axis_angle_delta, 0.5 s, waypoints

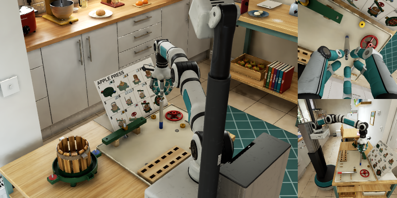R 673 -427 236, 0 0 -100, -48 -88 0, 32, tips 0 -24 147, 23 -7 147, 14 19 147, -14 19 147, -23 -7 147. Base. Camera -493 864 1251, 60 -61 -52, -72 -70 0

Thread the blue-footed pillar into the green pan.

position: -0.2 0.1 -6.6; gripper: 3.2; thumb: 0.0 0.0 0.0; index: 0.0 0.0 0.0; middle: 0.0 -0.1 0.0; ring: 0.0 0.0 0.0; little: 0.0 0.0 0.0
base: 0.0 0.0 0.0
